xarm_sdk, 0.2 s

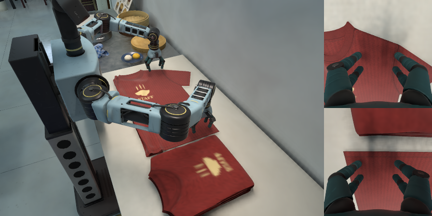R 502 -251 834, 0 0 -100, -100 0 0, 70, tips 18 -43 131, 19 43 131, -19 43 131, -19 -43 131. L 501 324 835, -1 0 -100, 100 -1 -1, 70, tips 19 43 131, 19 -43 131, -19 -43 131, -19 43 131. Base. Camera 63 -820 1595, 29 68 -68, 92 -40 -1
right.set_servo_cartesian([501.9, -251.0, 834.4, 179.9, -0.2, -89.8])
right.set_gripper_position(529)
right.move_thumb(18.1, -42.8, 131.0)
right.move_index(18.6, 42.9, 130.8)
right.move_middle(-18.6, 42.8, 130.6)
right.move_ring(-18.6, -43.2, 130.7)
left.set_servo_cartesian([501.3, 324.2, 835.0, -179.6, -0.3, 89.5])
left.set_gripper_position(531)
left.move_thumb(18.7, 43.0, 131.1)
left.move_index(18.6, -43.0, 131.1)
left.move_middle(-18.6, -43.0, 130.8)
left.move_ring(-18.6, 43.0, 131.2)
base.move(0.0, 0.0, 0.0)

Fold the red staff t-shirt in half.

right.set_servo_cartesian([501.9, -250.8, 824.8, 179.9, -0.2, -89.8])
right.set_gripper_position(531)
right.move_thumb(18.1, -43.0, 131.0)
right.move_index(18.6, 43.2, 130.8)
right.move_middle(-18.6, 43.1, 130.6)
right.move_ring(-18.6, -43.5, 130.7)
left.set_servo_cartesian([500.8, 324.4, 825.7, -179.6, -0.2, 89.5])
left.set_gripper_position(534)
left.move_thumb(18.7, 43.2, 131.1)
left.move_index(18.6, -43.3, 131.1)
left.move_middle(-18.6, -43.5, 130.8)
left.move_ring(-18.6, 43.3, 131.1)
base.move(-0.1, 0.0, 0.0)
